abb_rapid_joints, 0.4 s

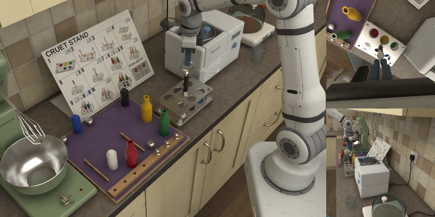R joints 51 18 105 0 57 -46, 364 -383 231, -1 0 -100, -9 -100 0, 7. Torso joints 580. Base. Camera 450 650 1011, 0 -71 -70, -100 -1 1
MoveAbsJ [51.3,18.2,105.1,-0.4,57.2,-46.2], vmax, fine, tool0;
g_MoveTo 7.2;
Set_torso [580.0];
Set_base [0.0,0.0,0.0];

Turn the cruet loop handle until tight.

MoveAbsJ [51.2,18.2,105.0,-0.3,56.8,10.3], vmax, fine, tool0;
g_MoveTo 0.0;
Set_base [0.1,0.0,0.0];
